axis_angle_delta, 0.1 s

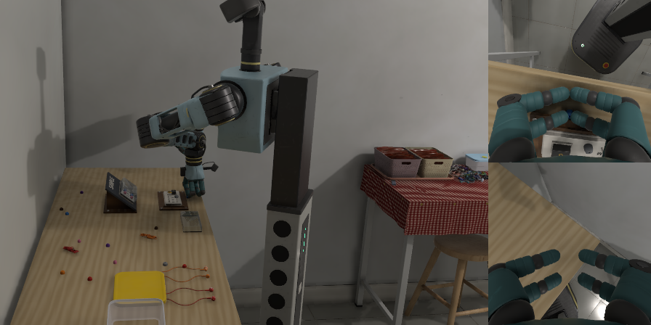R 412 -391 84, 39 -17 -91, -42 -91 0, 21, tips 19 -19 109, 19 18 109, -19 18 109, -19 -18 109. L 275 -139 -4, -3 -2 -100, -60 80 0, 0, tips 19 8 109, 19 -8 108, -19 -9 109, -19 9 109. Base. Camera -456 1812 765, 26 -92 -29, -96 -29 6

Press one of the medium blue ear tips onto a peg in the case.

right position: 0.0 0.0 0.0; thumb: 0.0 0.0 0.0; index: 0.0 0.0 0.0; middle: 0.0 0.0 0.0; ring: 0.0 -0.1 0.0
left position: 0.0 0.0 0.0; gripper: 1.8; thumb: 0.0 1.0 0.0; index: 0.0 -1.0 0.0; middle: 0.0 -0.9 0.0; ring: 0.0 0.9 0.0
